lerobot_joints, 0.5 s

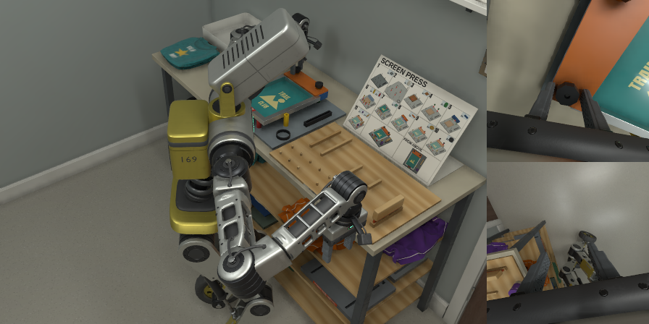R joints 98 90 -73 121 -76 111 90, 298 -389 1056, 0 0 -100, -83 -56 0, 60. L joints 49 83 -50 51 -93 86 103, 328 692 897, 0 0 -100, -69 -72 0, 41. Torso joints 395. Base. Camera 52 -1179 2051, 2 75 -66, 100 -3 -1
{"right_j1.pos": 98.1, "right_j2.pos": 90.5, "right_j3.pos": -73.3, "right_j4.pos": 121.5, "right_j5.pos": -76.4, "right_j6.pos": 111.3, "right_j7.pos": 89.8, "right_grip.pos": 54, "left_j1.pos": 49.1, "left_j2.pos": 82.7, "left_j3.pos": -49.7, "left_j4.pos": 50.8, "left_j5.pos": -93.4, "left_j6.pos": 86.4, "left_j7.pos": 102.9, "left_grip.pos": 37, "t1.pos": 394.9, "forward.pos": 0.0, "left.pos": 0.0, "turn_left.pos": 0.0}

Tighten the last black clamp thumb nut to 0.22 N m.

{"right_j1.pos": 98.1, "right_j2.pos": 90.5, "right_j3.pos": -73.3, "right_j4.pos": 121.5, "right_j5.pos": -76.4, "right_j6.pos": 111.2, "right_j7.pos": 89.7, "right_grip.pos": 54, "left_j1.pos": 49.7, "left_j2.pos": 82.1, "left_j3.pos": -49.5, "left_j4.pos": 50.0, "left_j5.pos": -94.3, "left_j6.pos": 87.3, "left_j7.pos": 93.1, "left_grip.pos": 21, "t1.pos": 394.8, "forward.pos": 0.0, "left.pos": 0.0, "turn_left.pos": 0.0}
